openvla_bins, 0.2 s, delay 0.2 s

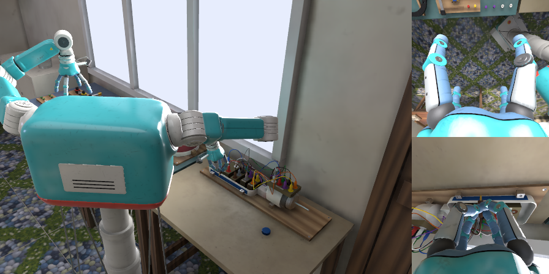R 65 150 1578, 25 83 50, 14 -54 83, 1, tips 0 -2 118, 6 0 121, 0 13 122, -11 0 122. L -566 -199 1465, -2 86 51, 100 4 -4, 126, tips 0 73 123, 73 0 123, 0 -73 123, -73 0 123. Base. Camera 1046, 2 -86 -50

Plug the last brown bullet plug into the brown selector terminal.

121 115 162 156 164 120 0 128 128 128 128 128 128 128 128 128 128 128 128 128 128 128 128 128 128 255 128 128 128 128 128 128 128 128 128 128 128 128 128 128 128
